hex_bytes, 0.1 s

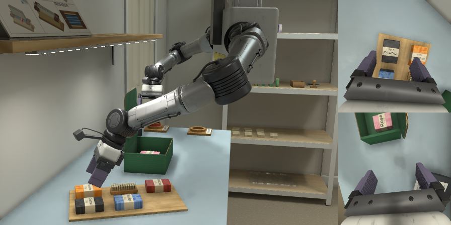R -77 349 1749, -7 87 -49, -99 0 13, 94. L -208 417 1073, -46 88 -12, -26 0 97, 82. Base. Camera 524, 0 21 98, 100 -2 0

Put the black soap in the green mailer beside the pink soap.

80080080080080080000080A7EC80680080080021F800800800
